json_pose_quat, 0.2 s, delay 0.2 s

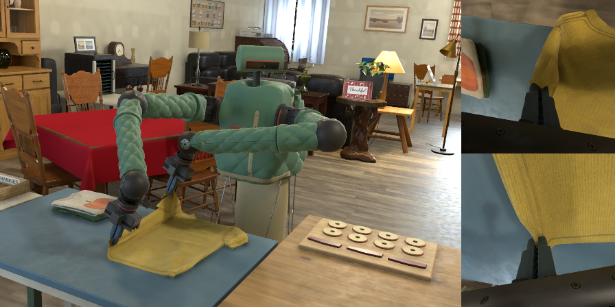R 1008 -56 54, 10 -32 -94, 0 95 -32, 3. L 674 -64 126, 10 -34 -94, 12 94 -32, 3. Base. Camera 2170 893 746, -87 -41 -25, -44 89 6
{"right": {"position": [1.008, -0.056, 0.054], "rotation": [0.047, -0.006, 0.985, -0.164], "gripper": 0.003}, "left": {"position": [0.674, -0.064, 0.126], "rotation": [0.058, 0.052, 0.983, -0.167], "gripper": 0.003}, "base": [0.000, 0.000, 0.000]}

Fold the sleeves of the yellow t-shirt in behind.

{"right": {"position": [1.008, -0.039, 0.052], "rotation": [0.052, -0.008, 0.976, -0.213], "gripper": 0.002}, "left": {"position": [0.674, -0.009, 0.119], "rotation": [0.054, -0.018, 0.976, -0.210], "gripper": 0.000}}
